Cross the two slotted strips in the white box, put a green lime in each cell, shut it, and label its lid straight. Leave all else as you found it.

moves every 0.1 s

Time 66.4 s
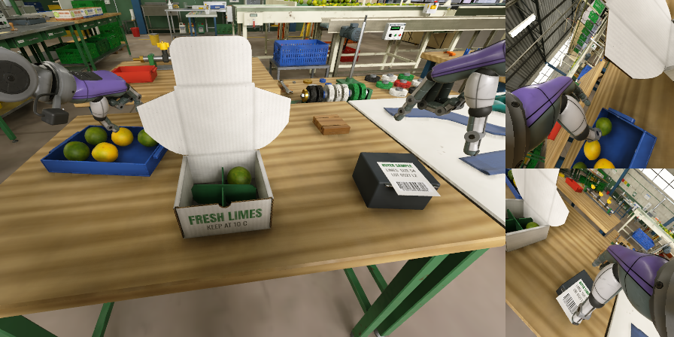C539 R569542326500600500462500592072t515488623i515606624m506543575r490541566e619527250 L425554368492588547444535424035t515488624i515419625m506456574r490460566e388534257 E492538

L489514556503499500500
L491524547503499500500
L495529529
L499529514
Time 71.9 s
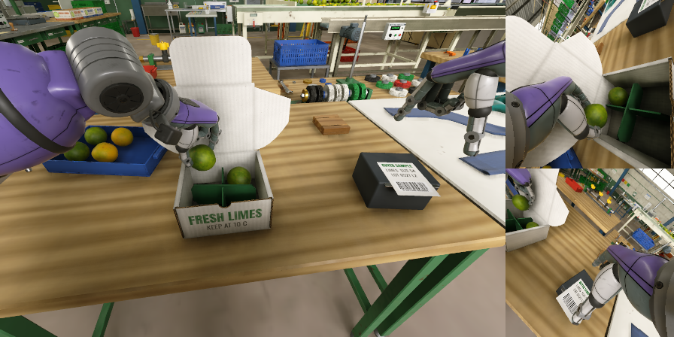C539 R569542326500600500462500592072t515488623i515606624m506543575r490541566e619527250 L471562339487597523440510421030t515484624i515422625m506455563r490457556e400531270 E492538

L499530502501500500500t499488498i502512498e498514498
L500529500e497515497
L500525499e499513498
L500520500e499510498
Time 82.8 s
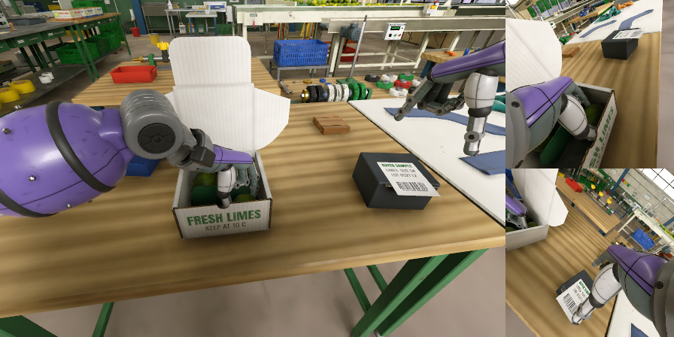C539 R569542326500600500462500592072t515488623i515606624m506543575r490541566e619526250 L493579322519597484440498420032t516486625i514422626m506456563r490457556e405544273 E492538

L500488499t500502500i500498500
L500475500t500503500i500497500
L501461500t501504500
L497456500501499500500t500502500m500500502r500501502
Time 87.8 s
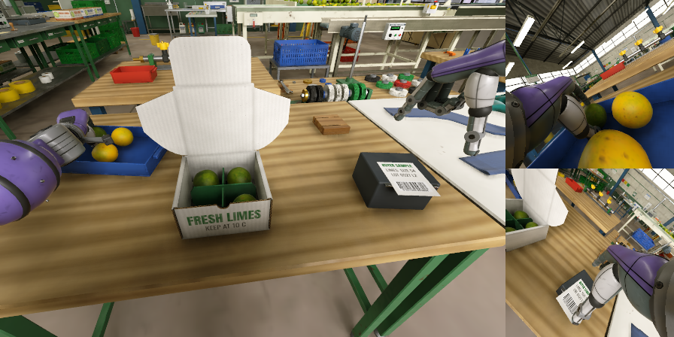C539 R569542326500600500462500592072t515488623i515606624m506543575r490541566e619526250 L382580389477577560538564433032t515485625i515418626m506456574r490460566e404554269 E492538

Lt500491499i501511499m500500497r500500497
Lt501489498i501512498
L500498500m500500497r500500497
L500488500t501487498i501512499m500500497r500500497
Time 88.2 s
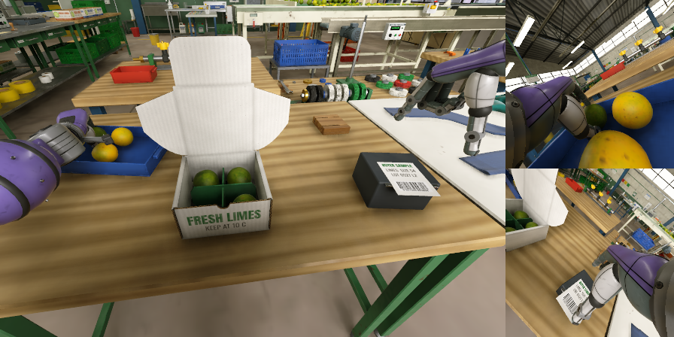C539 R569542326500600500462500592072t515488623i515606624m506543575r490541566e619526250 L382579389477577560538564433030t515484624i515422625m506456571r490460563e404554269 E492538

L501474499i501511499m500500497
L504457495499501500500m500500497r500500497
L510449488497504500500e479474488
L522458474494510501500m500500497r500499497e470476478
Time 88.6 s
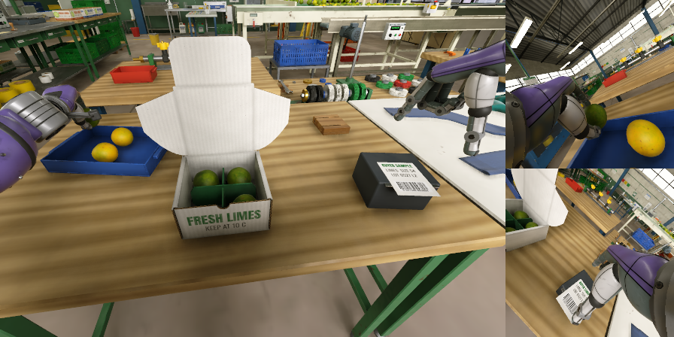C539 R569542326500600500462500592072t515488623i515606624m506543575r490541566e619526250 L385561386479578559535562430029t515483624i515422625m506456567r490460559e398547267 E492538

L534473460490515502500e466480468
L541487452487518503500m500500497r500499498e468483465
L543493451487518502500e474484467
L543496451486518502500m500499498r500499498
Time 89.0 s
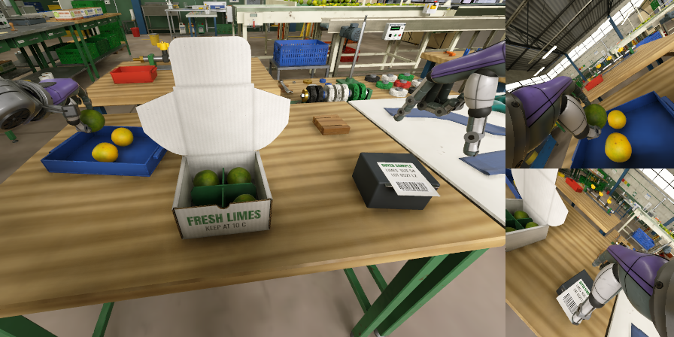C539 R569542326500600500462500592072t515488623i515606624m506543575r490541566e619526250 L402556366489587549514550414029t515483624i515422625m506456564r490458557e385539253 E492538

L544495450486519502500
L543495451486519502500
L544495451486519502500
L544495452486519502500
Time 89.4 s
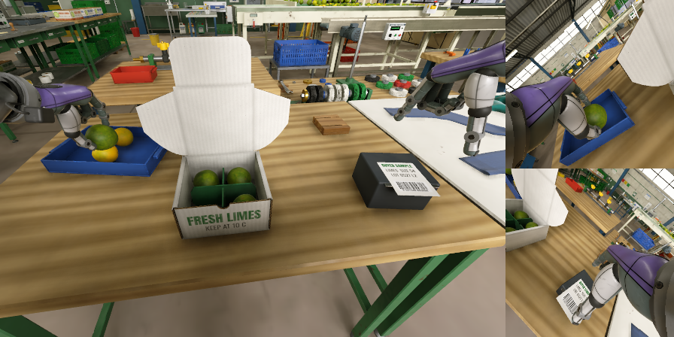C539 R569542326500600500462500592072t515488623i515606624m506543575r490541566e619526250 L421555344496594533488532406030t515483624i515422625m506455563r490458556e380535245 E492538

L545495453486519501500e497488494
L548496457486518501500e500488501
L553496461487518502500
L559498469487517502500
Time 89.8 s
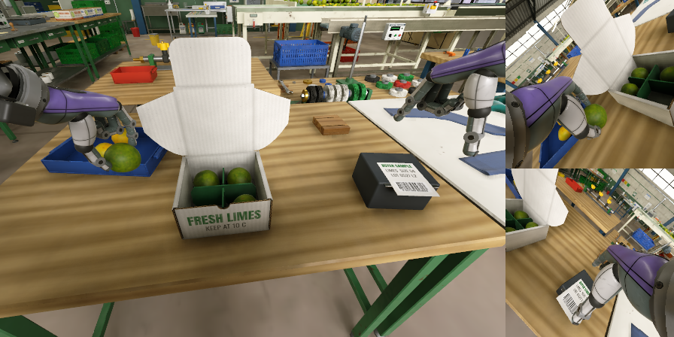C539 R569542326500600500462500592072t515488623i515606624m506543575r490541566e619526250 L442553326499599515462514408030t515483624i515422625m506455563r490458556e380530245 E492538

L562498478488516502500
L563500488489515501500
L562501493491513501500e532492542
L550501497493510501500e528492533
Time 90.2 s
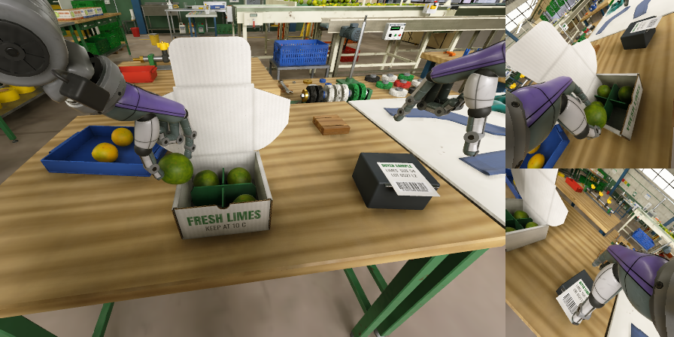C539 R569542326500600500462500592072t515488623i515606624m506543575r490541566e619526250 L465553320499600502446501416030t515483624i515422625m506455563r490458556e391528261 E492538

L535500499495506501500e522493523
L519500500497503500500
hold
L500500500
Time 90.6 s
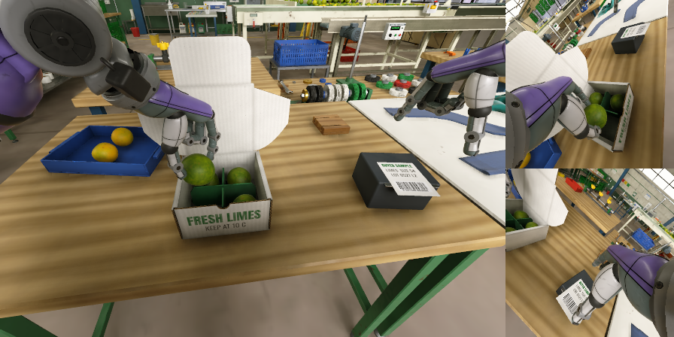C539 R569542326500600500462500592072t515488623i515606624m506543575r490541566e619526250 L474553320497600497441496419030t515483624i515422625m506455563r490458556e397526268 E492538

hold
L500501500
L499508500500501499500
L499517499
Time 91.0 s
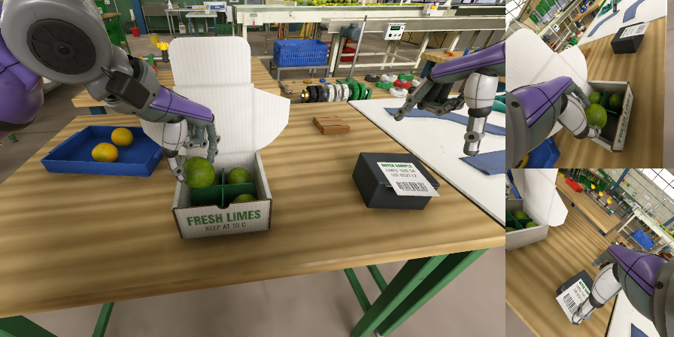C539 R569542326500600500462500592072t515488623i515606624m506543575r490541566e619526250 L474556320498600497440497420030t515483624i515422625m506455563r490458556e397527267 E492538

L499525499
L499528499
L500530500
L500530500
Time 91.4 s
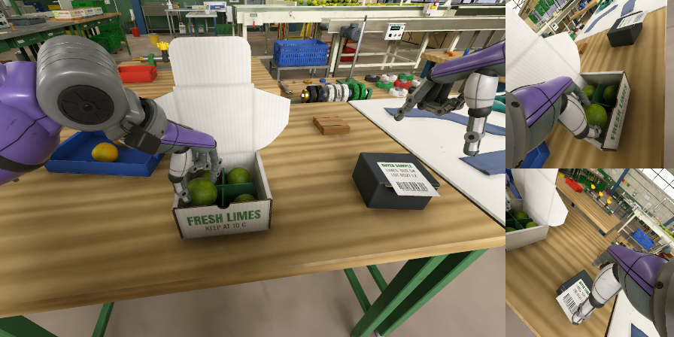C539 R569542326500600500462500592072t515488623i515606624m506543575r490541566e619526250 L474568320499600497440497420030t515483624i515422625m506455563r490458556e395533266 E492538

L500527500
L500523500
L500518500
L500514500
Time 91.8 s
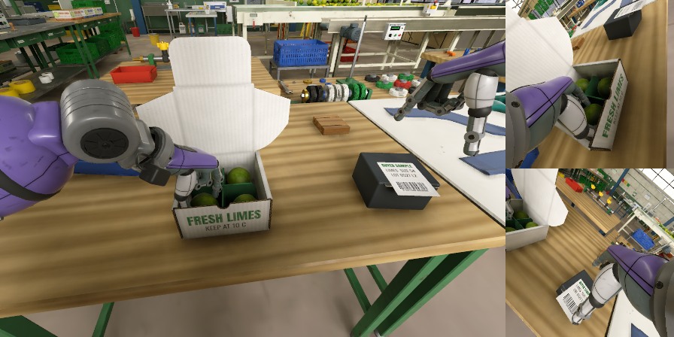C539 R569542326500600500462500592072t515488623i515606624m506543575r490541566e619526250 L474576320498600497440497420030t515483624i515422625m506455563r490458556e395538265 E492538

L500507500
hold
hold
R494499501502494500500t500507502i500497501 L500501499t501491499i500508499r500499500e500497500
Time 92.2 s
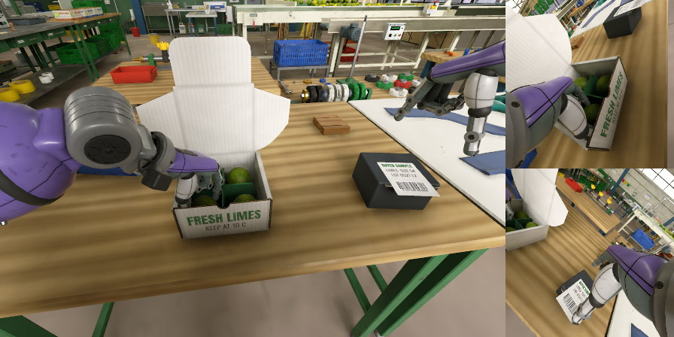C539 R569542326500600500461500592072t515488623i515606624m506543575r490541566e619526250 L474578320498600497440497420030t515483624i515422625m506455563r490458556e395539265 E492538

R488497502505487501500t500513502i500492502 Lt500497500i500503500r500499500
R481495503508479503500t500515501i500489502 L500501500t500501500i500499500r500501500
R476494504510473504500t500511500i500488501 L500498500t500501500r500501500
R472494505512469504500t500508499i500489500 L500487500t500502500i500499500
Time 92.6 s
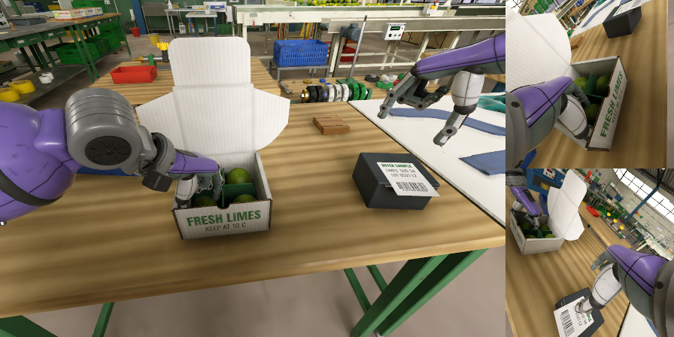C539 R560540328494599511434488574049t515504625i515592626m506543575r490541566e619527251 L474578319498600497440497420032t515484624i515420625m506455563r490458556e395539265 E492538

R471494506513468504500t500510500i500490500 L500473500t500502500i500499500
R471494506513468504500t500513500i500490500 L500459500i500499500
R472494506512468504500t500512500i500490500 L497451500501502500500t500502500m500500501r500500501
R471494506512467504500t500510500i500490500e489501522 L487444501505510499500t500502500m500501505r500501505e492476492
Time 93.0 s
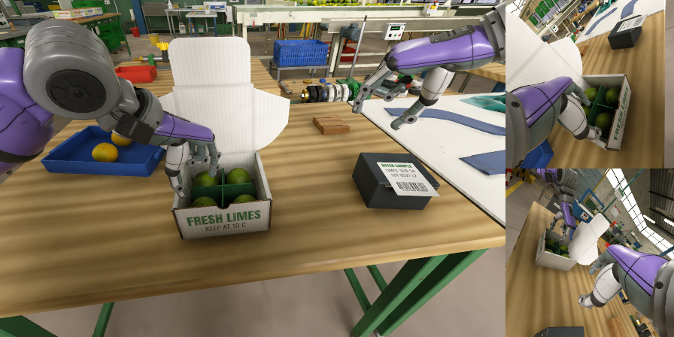C539 R547538331480595523409473532029t515517625i515579626m506543575r490541566e616528257 L473560320499600499438498422034t515486624i515419625m506455564r490458556e395532266 E492538

R472494506513468504500t500509500i500488500e487501524 L476442501508517497500m500500506
R472494506513469504500t500499500i500497500e484502527 L467441501511523496500m500500506r500501505
R472495507512468504500t501505499i501492499m500500498r500500498 L464443502513526496500m500500506r500501506
R472495508512468504500t500502500i500496500m501500500r500499500 L465449503514528496500m500501505
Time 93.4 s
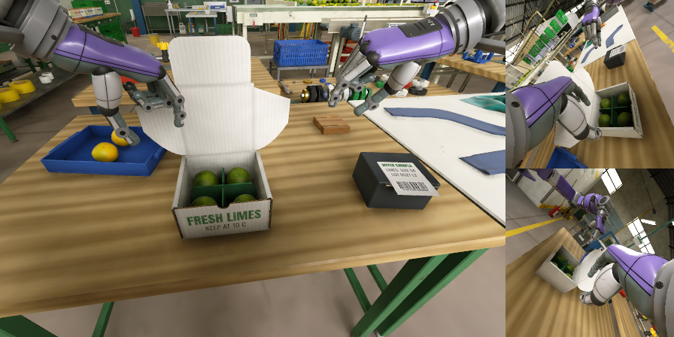C539 R535534334462589526408466482019t515522624i516571626m506543573r490541565e609528269 L460535321507599515416514448035t515487624i515419625m506456572r490460564e389526258 E492538

R471495508513468504500t500503499i500495499 L466456504515530495500
R472495507513469503500t500506499i500492498m500500498r500500498 L471471505515531495500
R474495507512471503500t500501500i500498500m500500501r500501500 L476484505515531495500r500500501
R478496506509476503500t500504500i500496500m500500499r500501499 L481496507516532496500
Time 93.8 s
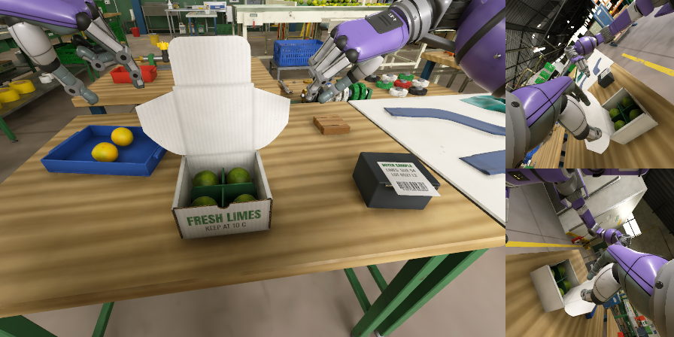C539 R523532337447582521427469439012t515527624i516565625m507543573r490540565e595529284 L449524323525592530404528494035t515487624i515419625m506457574r490460566e388528257 E492538

R484497505507483502500t499498501i499504501m500500502r500500501e475494518 L485504508516531496500e509509512
R492498502504491501500t500499500 L490512508515530496500e511510513
L492516508514529496500
Rt500499500r500500501 L494518507512524496500
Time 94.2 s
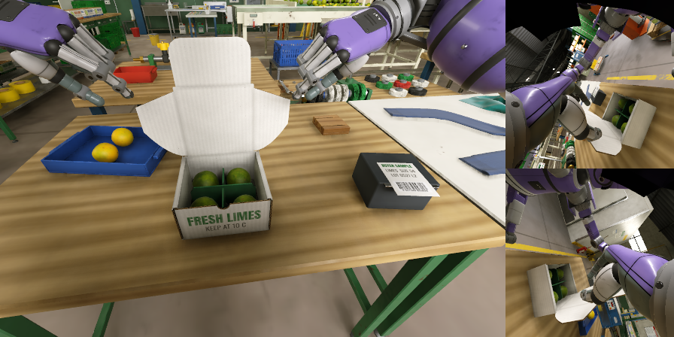C539 R520532338443580519435471430015t515526624i515568625m507543575r490540566e588528289 L445529327545583533413530540035t515487624i515419625m506457574r490460566e393533263 E492538

L497513505509516497500
L498508503505509499500
hold
hold
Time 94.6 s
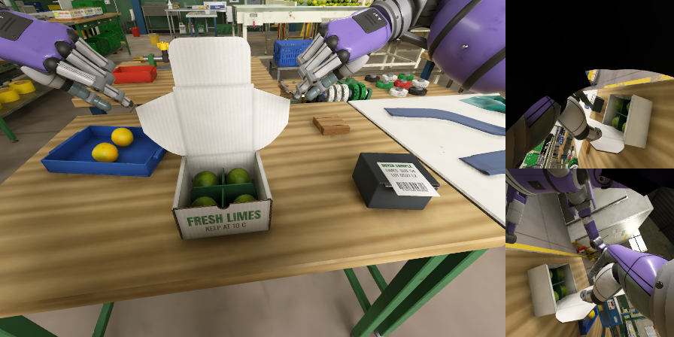C539 R520532338444580519435471430015t515525624i515568625m507543575r490540566e588528289 L444531328550580533419529552035t515487624i515419625m506457574r490460566e395535266 E492538

hold
R496495507 L502496507t500497500i500503500
R491492515 L505492516t500492500i500508500
R484495524 L509495527499499501500t500488500i500512500
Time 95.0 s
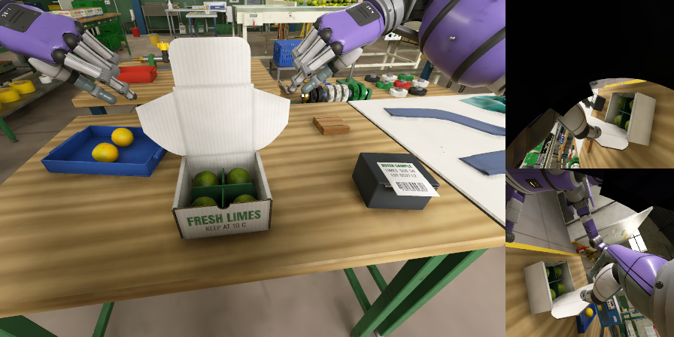C539 R517530342443580519435470430015t515525624i515568625m507543575r490540566e584527291 L446529332550580533419529551028t515483625i515424625m506457574r490460566e398533269 E492538

R481501530 L511502533t500498500i500502500
R482505527 L511507530t501494499i501506499m500500499r500500498
R486507519501500500500 L508508522t500498500i500504500m500500501r500499500
R493505510 L504505512t500496500r500500501
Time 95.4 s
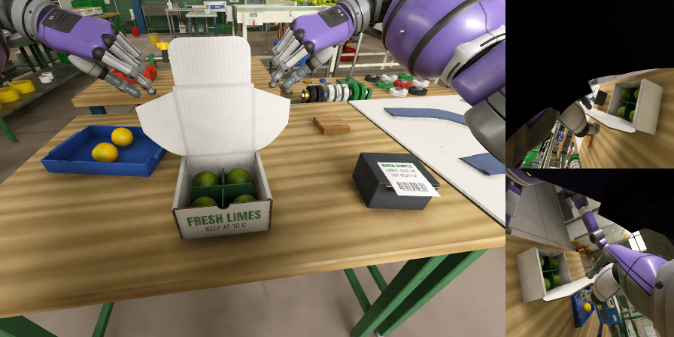C539 R511532351443580518435471430015t515525624i515568625m507543575r490540566e570524297 L450532343549581533419529550018t515477624i515430625m506457574r490460565e409528277 E492538

Lt499500500i499500500m500500501r500500501
Lt500494499i500506499m500500499r500500499
Lt500499500i500502500m500499500r500500499
R500502500 L500501500t501495499i501506499m500500499r500500499
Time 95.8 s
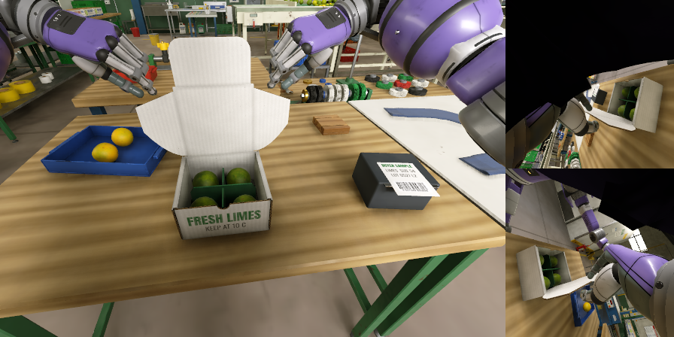C539 R510532352443580519435471430015t515525624i515568625m507543575r490540566e569523298 L450532344549581533419529550013t515474624i515434625m506456574r490460565e411527278 E492538

R500511500 L500510500t500501500i500498500m500500501r500500501
R500520500500501500500 L500519500
R499521499499504500500e516513495 L500521500500496500500e486516492
R499516498498508499500 L501515499499492500500
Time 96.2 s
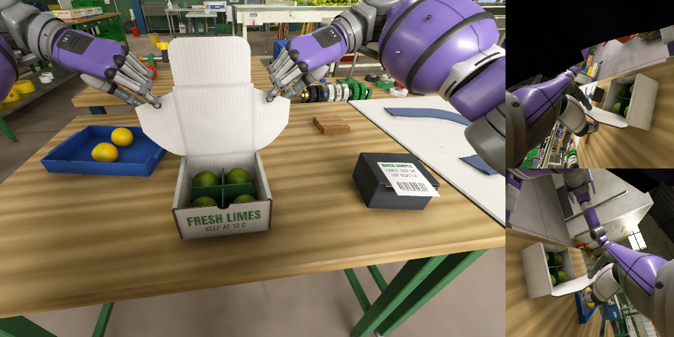C539 R510539352445581521432471433015t515525624i515568625m507543575r490540566e572528296 L450539344547581535417529547014t515474624i515432625m506457575r490460566e408532276 E492538

R499509496497513498500 L501507496497488500500
R499504496496516498500 L502502496496484500500
R499502496496518498500 L503500496495482501500
R498502495496519498500 L503499496495482501500
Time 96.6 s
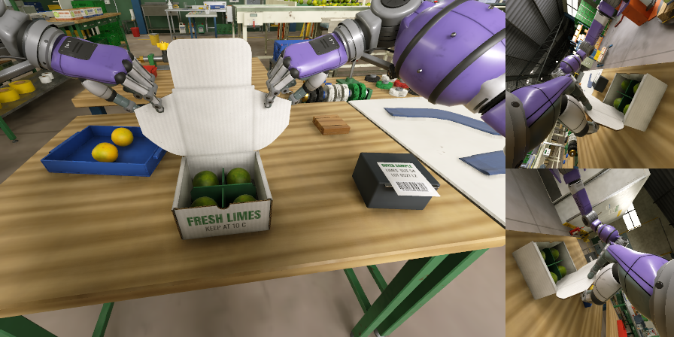C539 R510541350453584528417470452016t515525624i515568625m507543575r490540566e583531292 L451540342538584539408530525015t515475624i515432625m506457575r490460566e399537269 E492538

R498503494495518498500 L504500495495482500500
R498505494494517499500 L504500494495482499500t500495499i500504499m500500498r500500499
R497506493494517499500e519497488 L504500493494482499500i500503500m500500497r500500497e484498483
R497506492494518499500t502501500 L505499493494483499500m500500497
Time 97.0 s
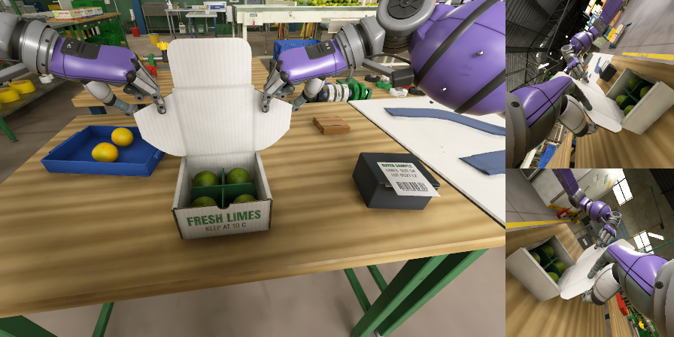C539 R509543348463587532407469478017t513524624i515569625m507543575r490540566e591531287 L452540340527587541405531497014t513474624i516433625m506457572r490460564e393538263 E492538

R497505492494518500500 L505499493494483498500i500503500m500500497r500500497
R496505493493518500500t503502500 L505499494494482498500t502494499i500504499m500500497r500500497
R496503493493518501500 L506500495493481498500t502495500m500500497
R495503493493517501500t504502501 L506499495493482497500t503496500i500502499m500500497r500499497
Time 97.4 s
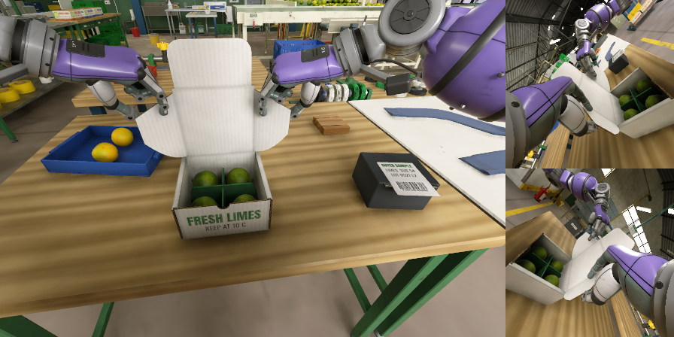C539 R508544345471590533405468505016t513524624i515569625m506543574r490540566e596528283 L454540337519590539410532470012t513473624i516435625m506456569r490459561e388536258 E492538

R495503494493518501500t504502500 L507500496494482497500i500501500
R494503495493518502500e504487495 L507500496495483497500t502498500r500499499
R494503496493518502500t504502500 L507500496495483496500t502499500i499499500m500500501r500500501
R494504495493516502500t505502500 L508500496495483495500m500500502r500501502
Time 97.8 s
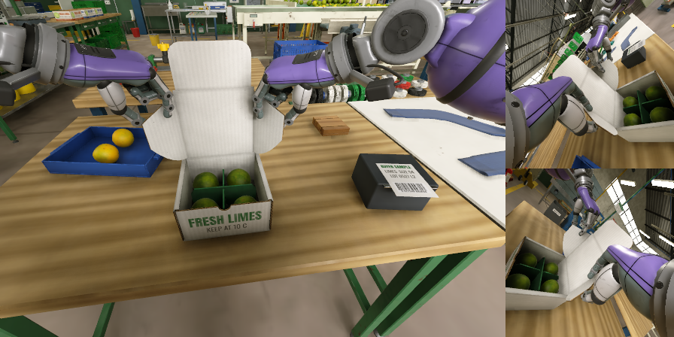C539 R506545342476592531411467531016t514525625i515569625m506543574r490540566e599524281 L456541336514592536422533447012t513473624i516435625m506456568r490459560e386534255 E492538

R489504491496509502500m499500500 L513501495496488496500t502500500i499498500m500500503r500501503
R484503488499502502500 L520500494499493498500
R479503488501497502500 L525500495501496499500t502501500i500497501m500500502r500500505
R477502490502495502500m500501501 L524500496501497499500t502499500m500500502
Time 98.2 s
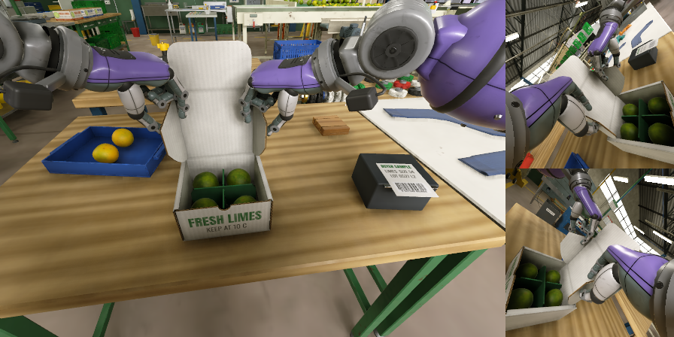C539 R499545338474591531413463534015t517525625i515568625m506543573r490540566e598524281 L464541333513592537429535438017t513477625i515432625m507457571r490460565e387533257 E492538

R485501494 L516500498501499499500t502498500m500500502r500500503
R494501498t501502499 Lt503497500m500500502
R499501500500499500500 Lm500500502
Rt500502499 Lt503496500m500500502
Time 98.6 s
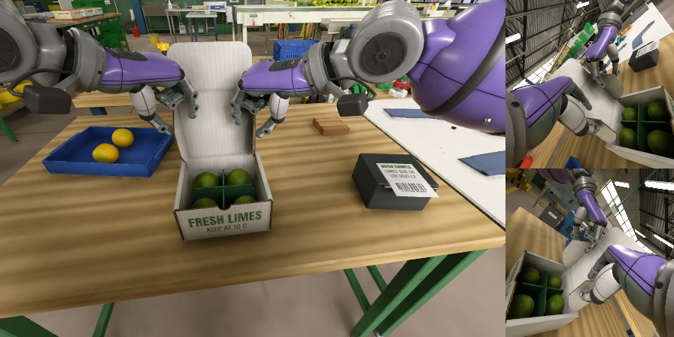C539 R496545336472591531413462531016t517526624i515568625m506544573r490540566e596524282 L467541333514592537430536438018t514477625i515431626m507457573r490460566e389533258 E492538

Rm500500502 Lt503496499
R500500500t499501500
hold
Lt502496500
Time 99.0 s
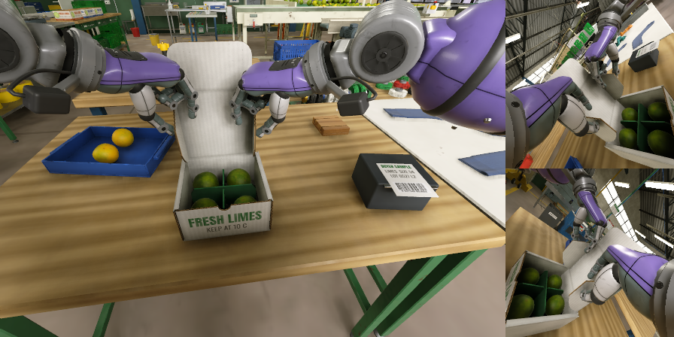C539 R496545336472591531413463531016t516525624i515569625m506543574r490540566e596524282 L467541333514592537430536438016t515475624i515431626m507457574r490460566e389534258 E492538

Lt502497500
R500501499502499500500t499500500i500495500m500500501e501506500 L501500499501499500500e499505501
R501503496507495501500m500501500e505510497 L501501497502499499500
R501504494511492502500i500494500m500500499 L502502496503499498500
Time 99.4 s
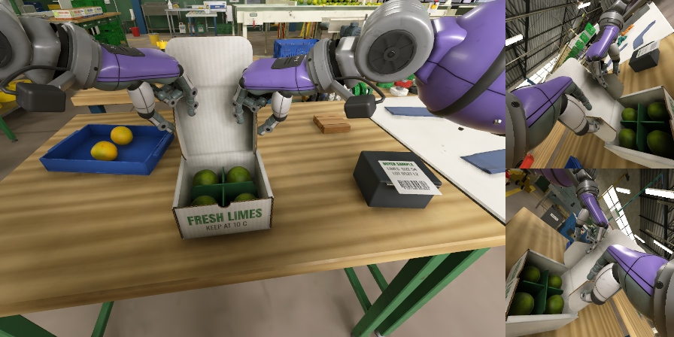C539 R497544335470588536412460524014t515525624i515565626m506544574r490540566e598524281 L467539332514591539431537438015t516475625i515431626m507457574r490460566e388533258 E492538

R501503493513490502500i501494500m500500501 L502501496505499497500t501497499
R502504492513490502500t501500500i501494500m500499500 L502504495505499497500
R502504492512490502500t501500500i501494500 L502504494504499498500t501498499
R502504493511491502500i500494500 L502503494504499498500
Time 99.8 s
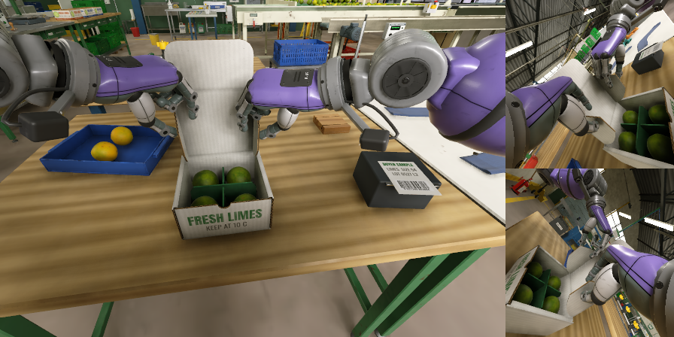C539 R497545332462580547411455504011t514524624i516558626m506543574r490540566e602529278 L468541330517587545433544440014t515474624i515431626m507457574r490460566e386536255 E492538

R501505493511492501500i500494500 L501504494504499498500t501499500
R501506492511493501500i501494500m500501500 L500505494504499498500
R501507492510493500500t501505499i500497498r500500499 L500505494504500498500t501499500
R501507493510493500500t501510499i501494497m500500498r500500498 L501506493503500498500
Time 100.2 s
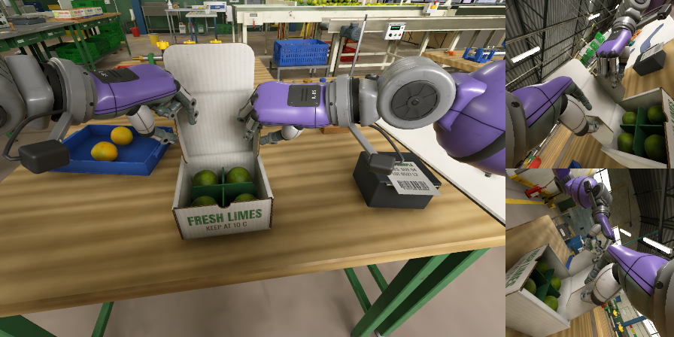C539 R497547329456572554411456487007t514525624i517551625m506544574r490540566e605532275 L468542327519584551435549443014t515474624i515431626m507457574r490460566e384538251 E492538

R501507493510493500500t502513497i502492495m500500497r500500497 L501506494503500498500
R501507493511493500500i501494497m500500497r500500497 L500506494503500498500t501500500
R501507493511494500500t502509498i501495499m500500497r500500497 L500505494504500498500
R501507493511494500500m500500497r500500497 L500505494504500498500
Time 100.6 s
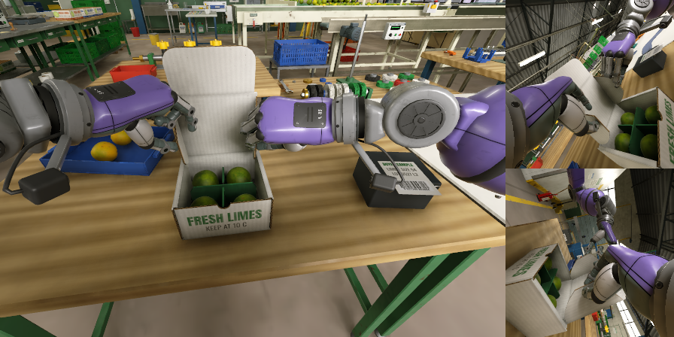C539 R498550327451562561413459472000t514531623i518547623m506544570r490540562e607536272 L469544325521581555436554445015t515474624i515431626m507457574r490460566e382541248 E492538

R501508493510494499500i501494498m500500497r500500497 L501506495503500498500
R501508494511493499500t502509498i501493497m500500497r500500497 L501506495503500498500t501500501
R501509494511493499500i501492497m500500497r500501497 L500506495504500498500
R501509494511494499500m500500497r500501497 L500507495504500499500
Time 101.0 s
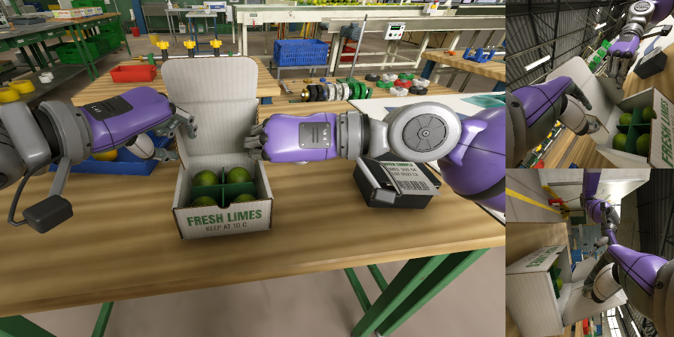C539 R498553325446554565416465459000t514531623i517547624m506544567r490541559e608541270 L469547323523578559438558448016t515475625i515431626m507457574r490460566e381544244 E492538

R500509495510496500500m500500497e503506495 L501507495505500499500
R500509496510497500500m500500497r500501498 L500507495505500499500
R501509495510497500500m500501498 L500507494506500499500t501499499
R501507496508497500500 L500506496505500500500
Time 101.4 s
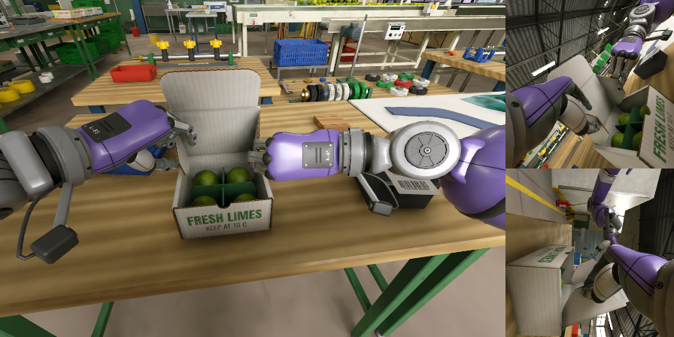C539 R498555323443544569418472450000t514531624i517547624m506544563r490542556e609543267 L469549321524573564439563452016t515476625i515431626m507457574r490460566e380547241 E492538

R500504498 L501503498
Lt501498500
hold
Lt500497500
L497497496t500503499i500495500
R500501500 L492492486499500500500t500510499i500490500
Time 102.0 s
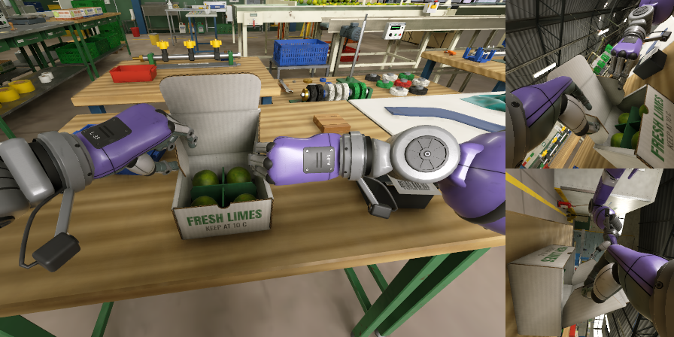C539 R499556322442542570419474448000t514531624i517547624m506545563r490542556e610545266 L469550320524571566438564454017t515476625i515431626m507457574r490460566e379548239 E492538

R501500500 L486485482495498500500t501518499i500485500
R502500500 L481480488488493500500t501523499i500483500
R502500501 L478478497482489500500t500519500i500482500e497473502
R502500501 L478479504477487499500t500510500
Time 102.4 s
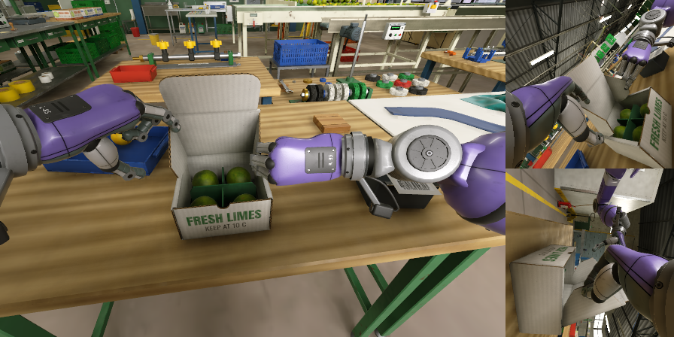C539 R499557322442542570419474448000t515531624i517547624m506545563r490542556e610545266 L461542315519581556443555439051t516499624i515410626m507457574r490460566e377539236 E492538

L479480508475487499500
R501501501 L481481511474487500500
R502501501 L485480512474487501500
Rt500509498i501491497r500501500 L493480513474487501500
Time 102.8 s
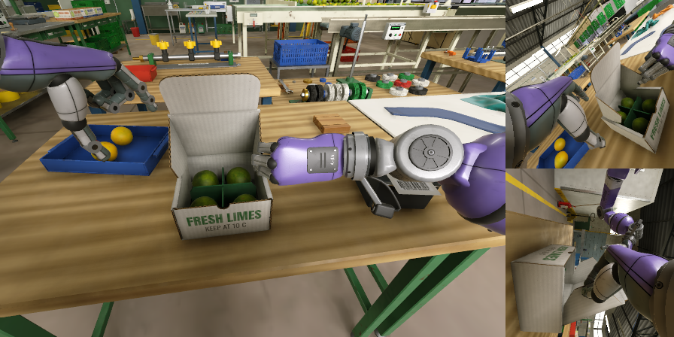C539 R500557322442542570419474448000t515531624i517547624m506545563r490542556e610545265 L453536317512595530456532416057t516502624i515404626m507457574r490460566e381530247 E492538

R502500501 L502478515473488501500
R502500501 L509478517473489502500
Re501501499 L513478518473489502500e543464541
L514479519473489502500e547465535
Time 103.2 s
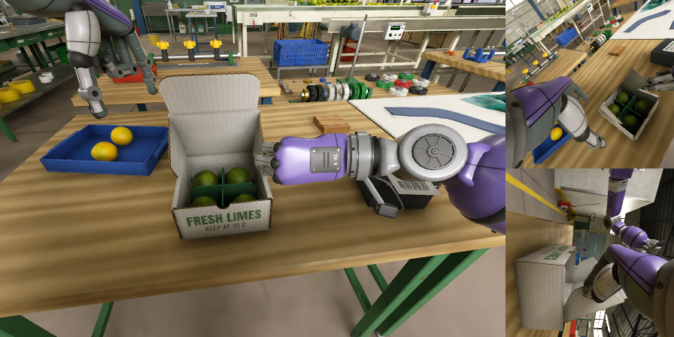C539 R501557323442542570419474448000t514531624i517546624m506545563r490543556e611545265 L455525323509599488473490404057t516502624i515404626m507457574r490460566e397517265 E492538

L519481518476491502500e550467530
L528488517483494502500e549475525
L535494516490496501500e545484521
L536499514
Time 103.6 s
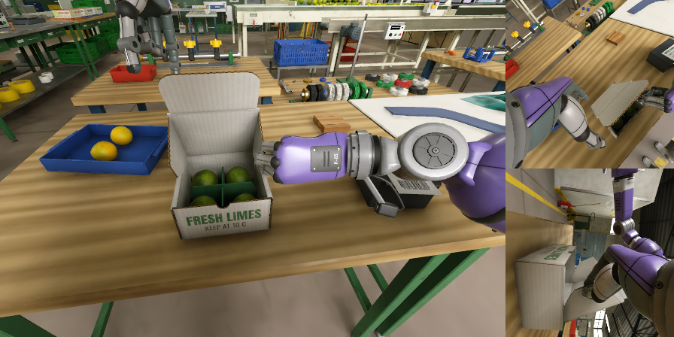C539 R501556323442542570419474448000t513531624i517546624m506545563r490543556e611545265 L467519329509592462482464408057t516502624i515404626m507457574r490460566e417506276 E492538

L535501512500499500500
L535503511
L535504509e527494507
L531508507e520492503
